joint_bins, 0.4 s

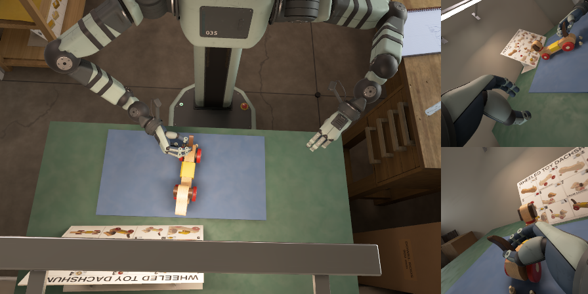R joints 74 57 38 115 -54 -1 -43, 420 -101 91, 9 98 -20, 99 -6 11, 10, tips 13 28 104, 20 50 105, 5 52 105, -8 36 46. L joints 145 102 43 126 46 -8 -98, 426 287 184, 24 -23 -94, -72 61 -33, 42, tips 13 -12 105, 20 -67 105, 6 -66 105, -8 -34 56. Torso joints 791. Base. Camera 752 -54 1065, -32 6 -95, -1 100 6

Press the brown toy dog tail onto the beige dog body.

122 124 129 121 124 127 129 0 128 128 128 128 128 128 128 128 128 128 128 128 128 128 128 128 127 128 128 133 128 128 128 128 128 128 128 128 128 128 128 128 128 128 128 128
